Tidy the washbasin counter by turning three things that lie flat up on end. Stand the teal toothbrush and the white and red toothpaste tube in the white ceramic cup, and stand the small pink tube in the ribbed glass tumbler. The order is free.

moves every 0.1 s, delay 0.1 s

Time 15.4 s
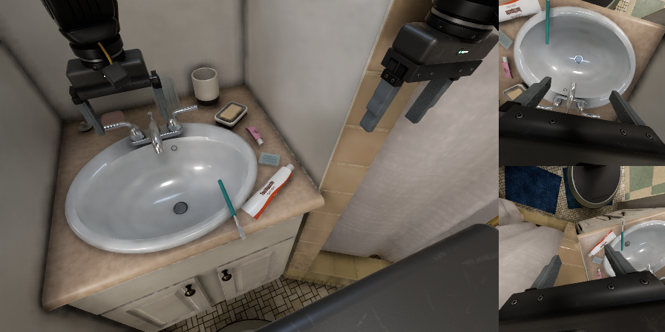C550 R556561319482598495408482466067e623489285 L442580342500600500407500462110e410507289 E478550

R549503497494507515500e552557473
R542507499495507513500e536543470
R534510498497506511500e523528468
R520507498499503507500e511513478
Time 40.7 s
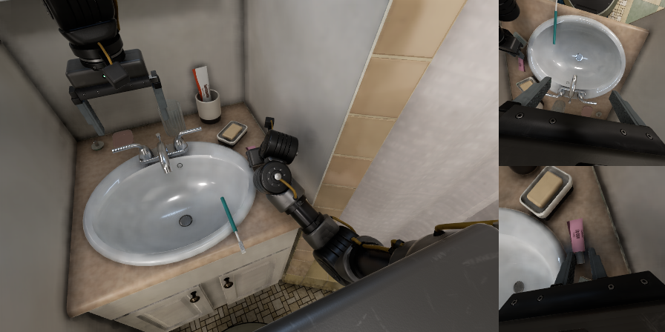C550 R506651381482582554595500532026e551638298 L442580342500600500407500462110e411507289 E478550

R500505496
R500503498
hold
hold
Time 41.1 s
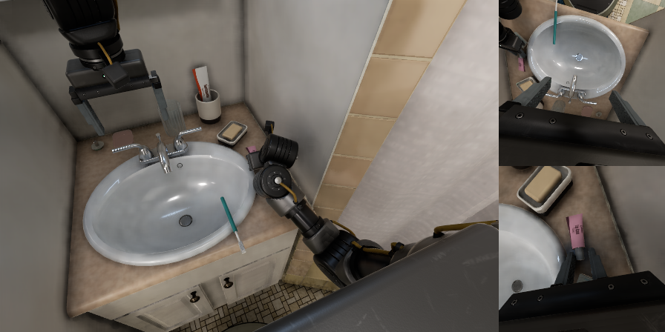C550 R506652380482582554595500532026e551639297 L442580342500600500407500462110e411507289 E478550

R500500500500500500474
hold
hold
hold
hold
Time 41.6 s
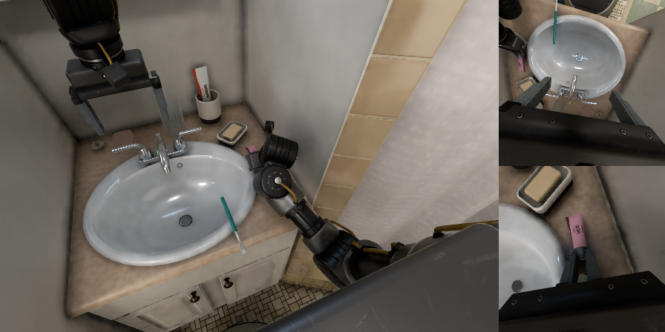C550 R506652380482582554595500532014e551639297 L442580342500600500407500462110e411507289 E478550

hold
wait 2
R499489500
R499479499
R500478496502496497500
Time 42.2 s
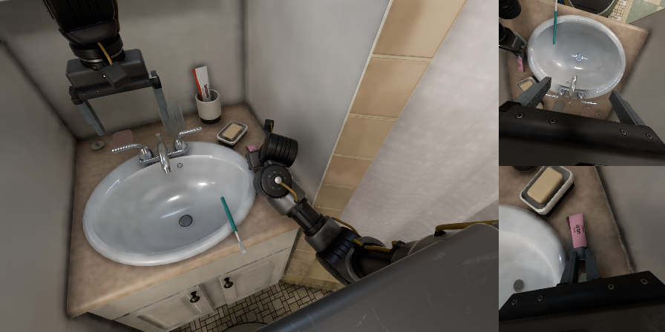C550 R506647380482582555595499532014e556636302 L442580342500600500407500462110e411507289 E478550

R498483492503491495500
R496486491504487493500
R496486492506485491500
R495488495507484490500
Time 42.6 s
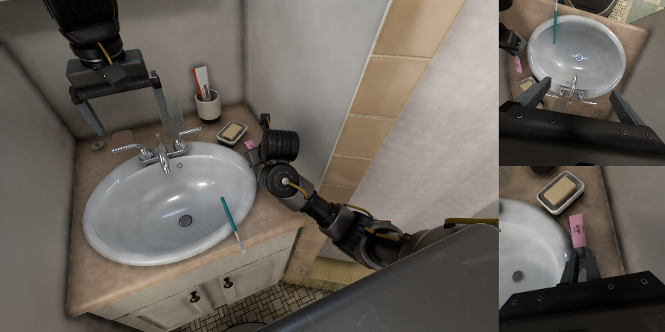C550 R505642377481580557588488546014e564633307 L442580342500600500407500462110e411507289 E478550

R495488498507483490500
R494488501506483490500
R493488504506484490500
R491488507506484490500
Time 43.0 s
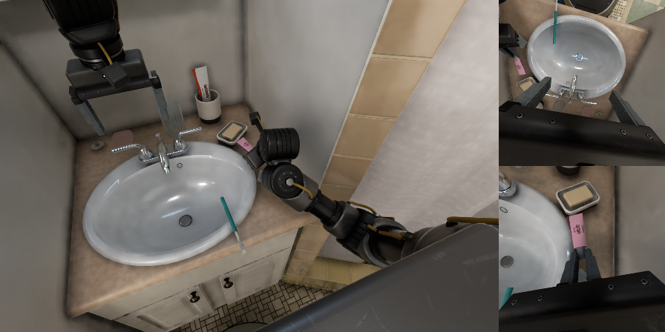C550 R502637377479578559571471564014e564633308 L442580342500600500407500462110e411507289 E478550

R490488509506485490500
R489487511507485489500
R489486513507484489500
R489485514506484490500
